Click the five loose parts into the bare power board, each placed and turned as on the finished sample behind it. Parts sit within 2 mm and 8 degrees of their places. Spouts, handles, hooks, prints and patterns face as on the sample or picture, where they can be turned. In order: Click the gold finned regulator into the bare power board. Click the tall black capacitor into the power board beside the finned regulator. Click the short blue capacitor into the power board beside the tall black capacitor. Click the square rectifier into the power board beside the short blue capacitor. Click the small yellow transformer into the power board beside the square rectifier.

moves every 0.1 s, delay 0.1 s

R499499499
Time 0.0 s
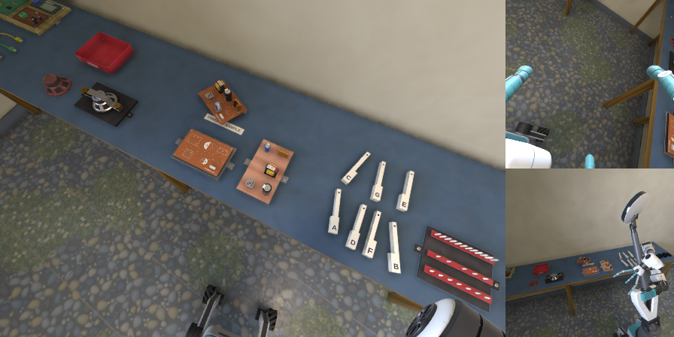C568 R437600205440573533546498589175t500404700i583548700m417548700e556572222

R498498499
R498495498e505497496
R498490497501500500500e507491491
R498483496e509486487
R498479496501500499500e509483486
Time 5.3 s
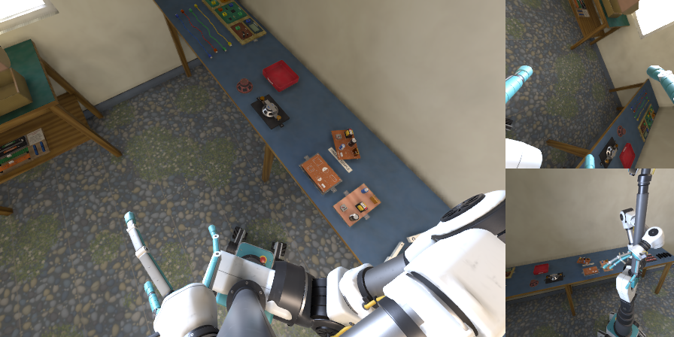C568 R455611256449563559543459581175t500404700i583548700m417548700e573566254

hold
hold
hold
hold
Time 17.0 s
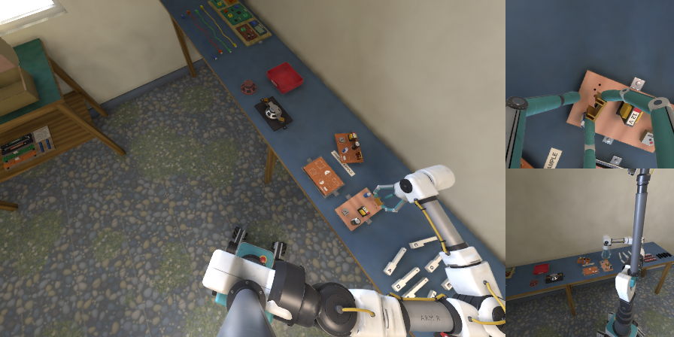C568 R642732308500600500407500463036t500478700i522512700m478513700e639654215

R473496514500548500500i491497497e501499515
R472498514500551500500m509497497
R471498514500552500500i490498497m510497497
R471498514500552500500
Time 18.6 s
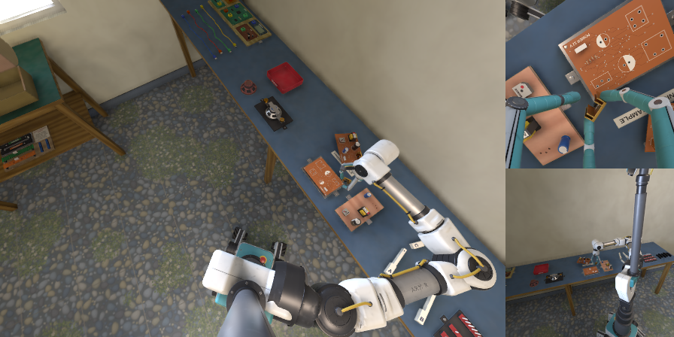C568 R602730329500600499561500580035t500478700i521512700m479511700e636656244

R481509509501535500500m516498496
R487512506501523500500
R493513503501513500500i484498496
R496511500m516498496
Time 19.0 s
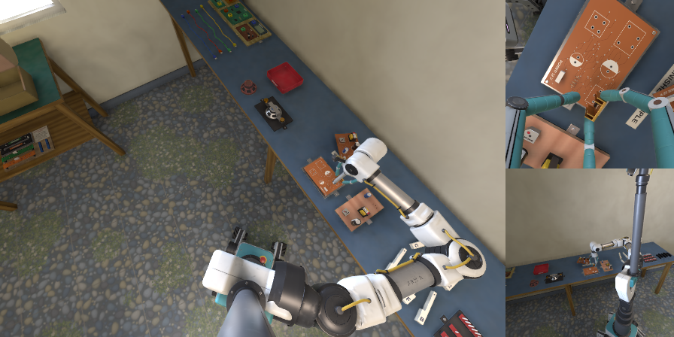C568 R597734332500600500583500556035t500478700i521512700m479511700e635658248

R498507499i483497496m517498496
R499503499
Ri482497496
Ri482497495m518497495
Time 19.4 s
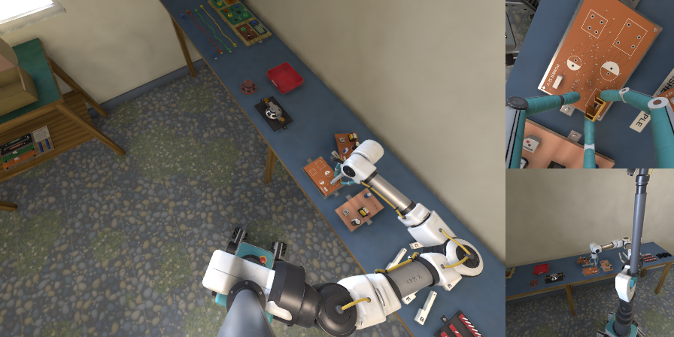C568 R597737332500600500584500554034t500478700i521512700m479512700e635660248

hold
Ri482497495
Ri481497495m519497495
R499499500499500501500
R499499500499500502500
R500499501498500503500m520497495
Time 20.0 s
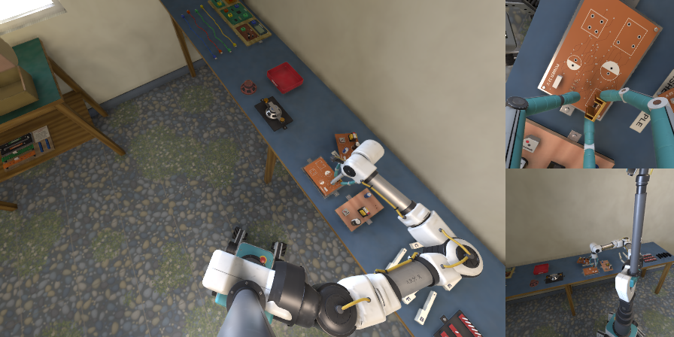C568 R597737332500600500584501554034t500478700i521511700m479511700e635660248

R500500500498500503500i480497494m520497494
R499501500498500502500
R499503500m521497494
R499504500i479497494
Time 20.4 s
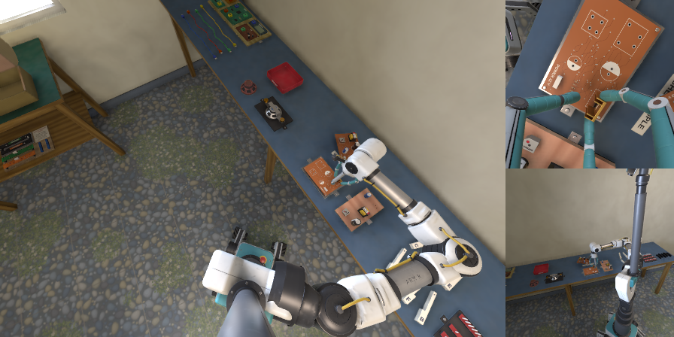C568 R597737332496600497584505553034t500478700i521511700m479511700e634660249

R499504499
Rm522497494
hold
Ri478497494
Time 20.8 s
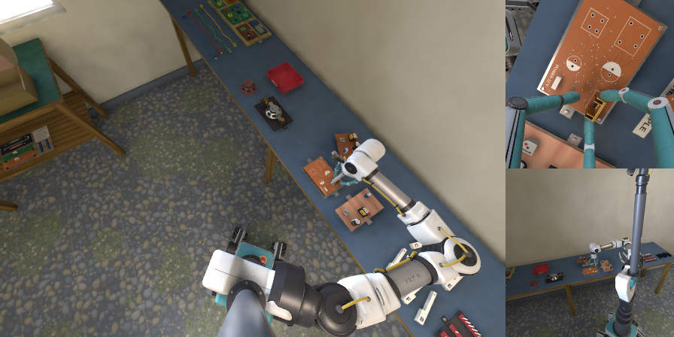C568 R597739332496600497584505553034t500478700i521511700m479511700e634660249

Ri478497493m523496493
hold
Ri477497493
Ri505503500m496503500
hold
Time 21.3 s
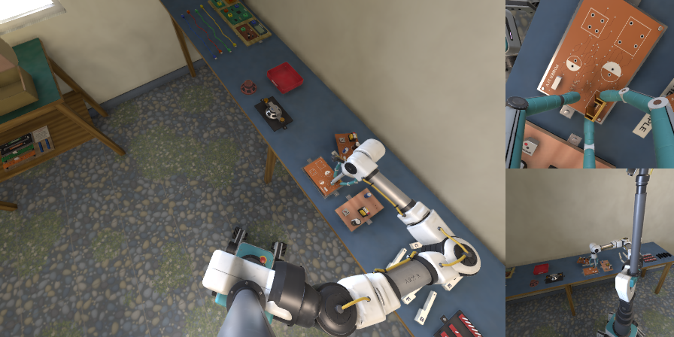C568 R597739332496600497584505553034t500478700i521511700m479511700e634660249

Ri505503500
Ri505503501m495503500
Ri502502500m497502500
hold
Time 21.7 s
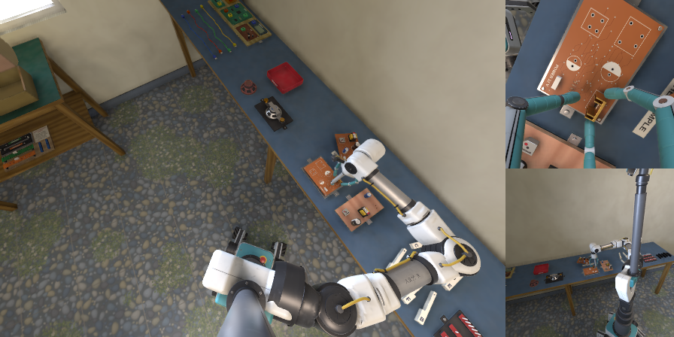C568 R597739332496600497584505553044t500478700i528515700m473515700e634660249

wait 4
R499497500
R499494500
R498489499e500493501
R498486499
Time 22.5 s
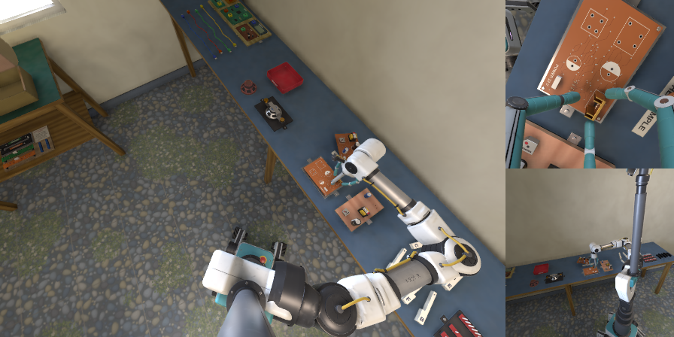C568 R597737332496600497584505554045t500478700i527516700m473516700e634660249

R498487499
R499490500
R499494500
hold
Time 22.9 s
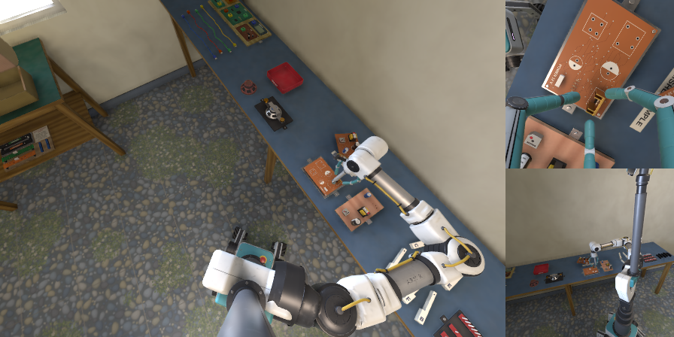C568 R597734332496600497584505553045t500478700i527516700m473516700e634658249

R499498499
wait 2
R499498499t500506500i495497500m505497500
Ri490494500m510494500
Rt500506500i489494500m511494500
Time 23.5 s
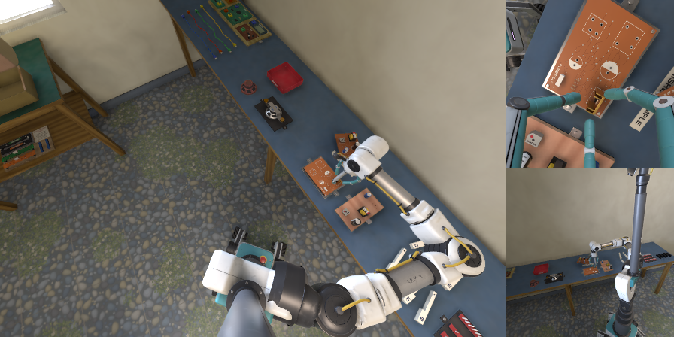C568 R597734332496600497584505553038t500481700i525514700m475514700e635658249

Rt500504500i489494500m511494500
R499499500501500499500t500510497i491495497m509495497
Rt500501500i499499500m502499500
R500500500501500498500i500500501m500500501
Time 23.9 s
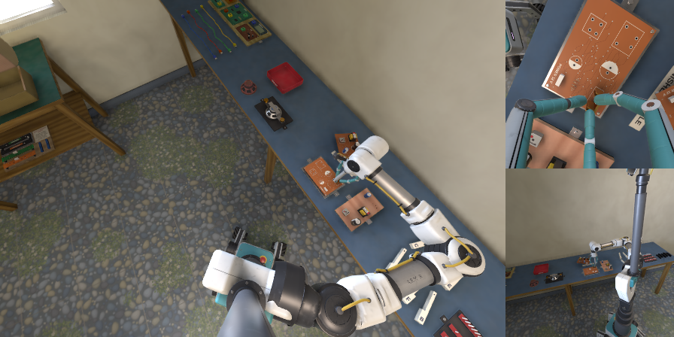C568 R597734332497600498584504554011t500490698i511507698m489506698e635658249

hold
R500500501501500498500i499499500
hold
R499500500501500499500
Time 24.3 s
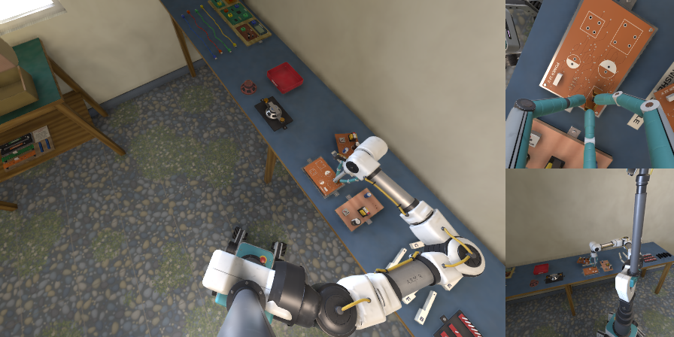C568 R598734333499600499584502554015t500486700i512507700m488507700e635658249

R500500500501500499500
R500502500
R499505500
R498508499
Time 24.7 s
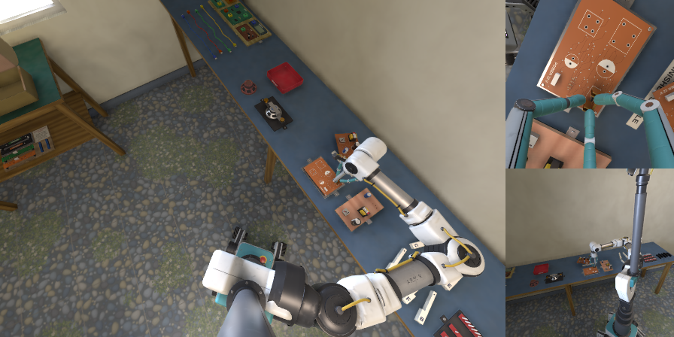C568 R598735333500600500584501554015t500486700i512507699m488507700e635658249

R497511498
R496515498m501500500
R496518497
R496519497
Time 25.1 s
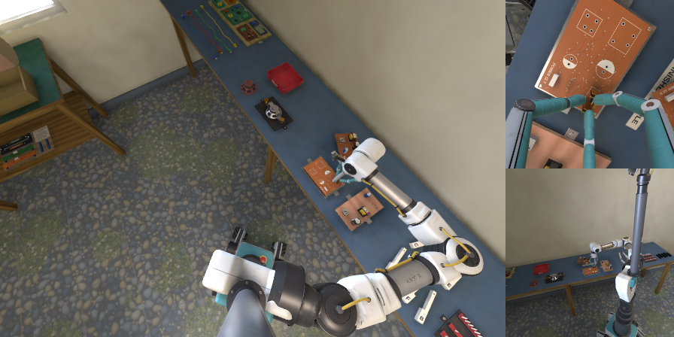C568 R599736334501600501585499553015t500486700i511506698m487507698e635659250

R496519497i501501502m502500502
R496517496i501501503m503501503
R496515496
R497507497i502501504m504501504
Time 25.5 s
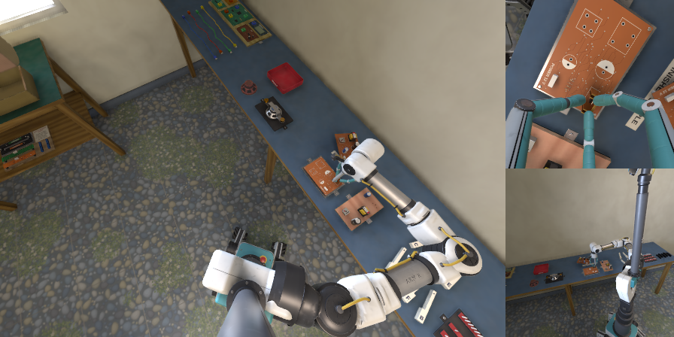C567 R599736335501600501585498553015t500486700i511507698m486507698e636660251

R498500498
R499495499i502501503m504500503
R500493500
R499493500
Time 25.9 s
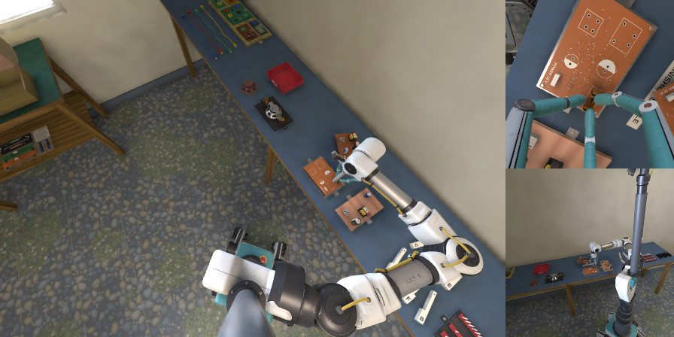C568 R598735333500600500585500553015t500486700i512508701m489507701e635659250

R499494499i499499499m500499499
Ri499499498m498499498
Rm498500498
hold
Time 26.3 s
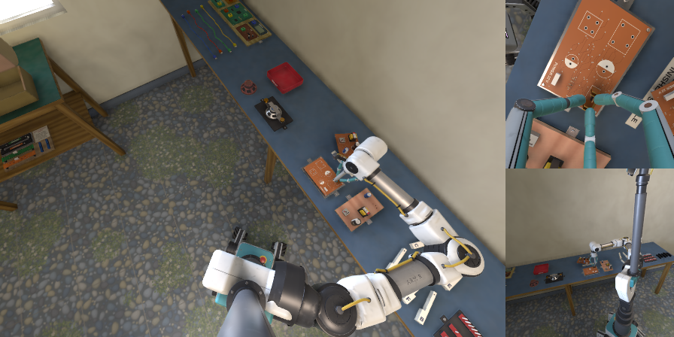C568 R598734333500600500584501554013t500486700i512507700m489506700e635658249

R499498499t500498500i502501500m498501500
R500497496500498499500t500493500i506504500m493504500
R501496491500496499500t500488500i511506500m489506500
R505495479500492500500t500490500
R509494466500487500500m495503500
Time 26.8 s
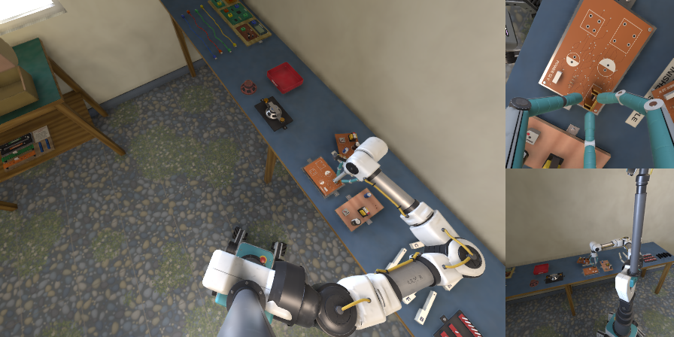C568 R599733332500600500583500555029t500479700i518511700m482510699e635658248

R514494450500480500500
R517495439500475500500
R519496432500472500500
R520497431500472500500
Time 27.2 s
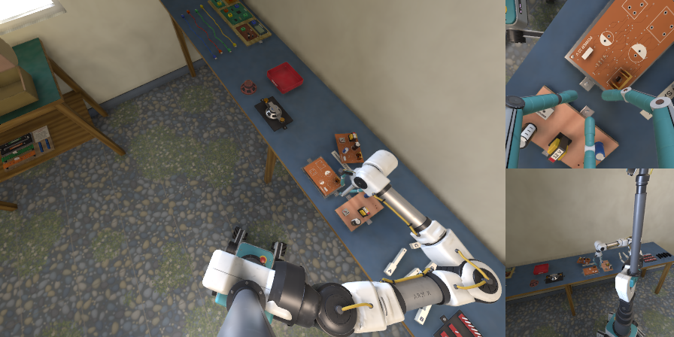C568 R603732316500600500569500572040t500473700i523513700m477513700e638657231

R519498434499473500500
R516499441499476500500
R512501454499481500500
R508503468499487500500
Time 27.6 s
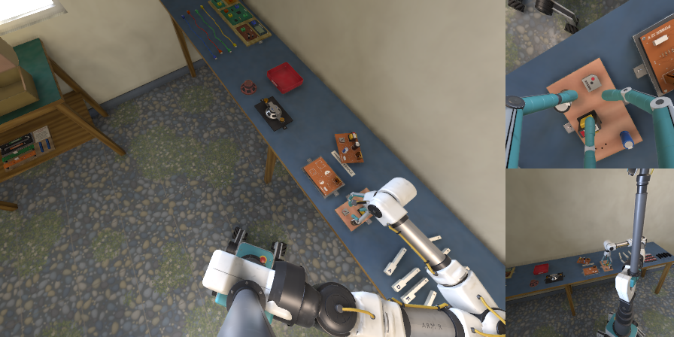C568 R610731294500600501542499591040t500473700i523513700m477513700e638654206

R504503483499492500500
R501503493
hold
hold
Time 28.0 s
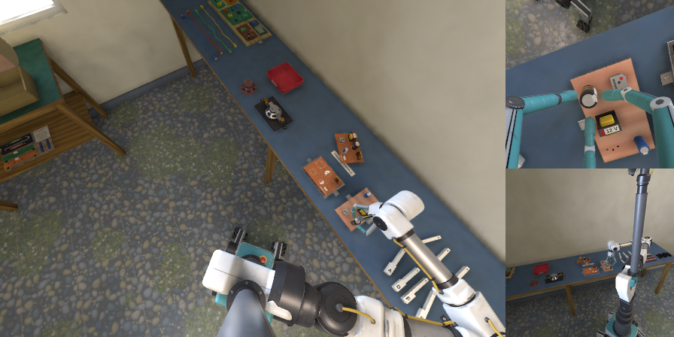C568 R613733285500600500530500595040t500473700i523513700m477513700e636652197

hold
R499500499
R499502499
R499505499
R499507499
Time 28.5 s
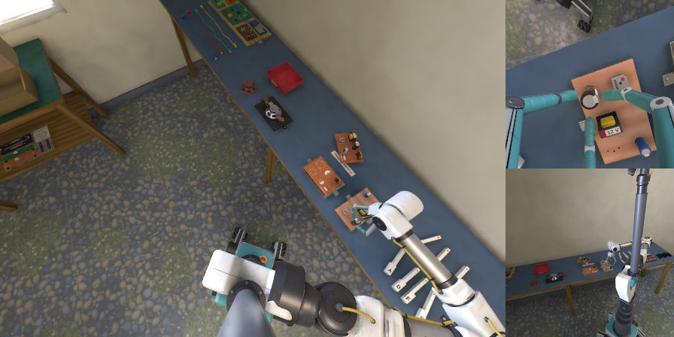C568 R613733285500600500530500595040t500473700i523513700m477513700e636652197

R498510499
R499511499
R499510500
R499508500
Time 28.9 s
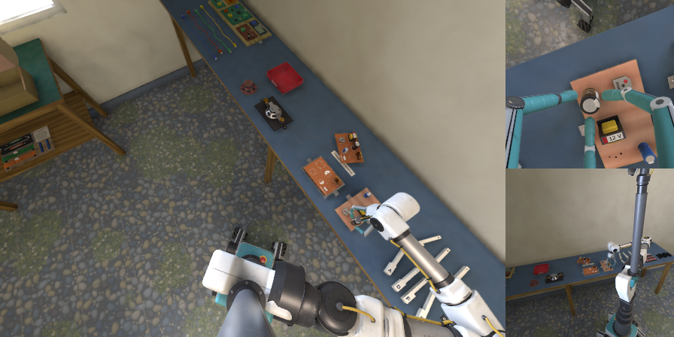C568 R613737285500600500530500595040t500473700i523513700m477513700e636653197

hold
hold
hold
Rt500503500i497498500m502498500
Rt500506500i495497500m504497500
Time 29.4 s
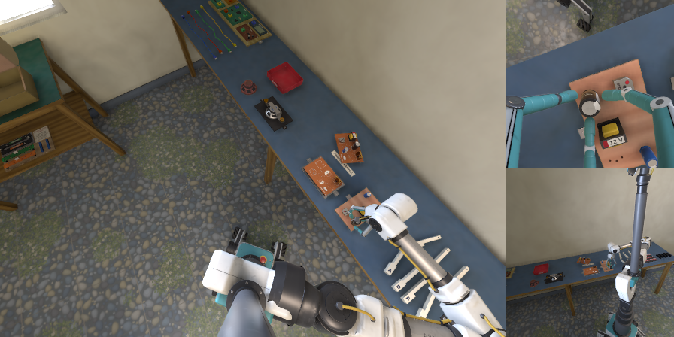C568 R613739285500600500530500595040t500474700i523513700m477513700e636653197

Rm504498500
Rt500506500i495497500m504498500
Rt500506500i495497500m504498500
Rt500506500i495497500m504498500
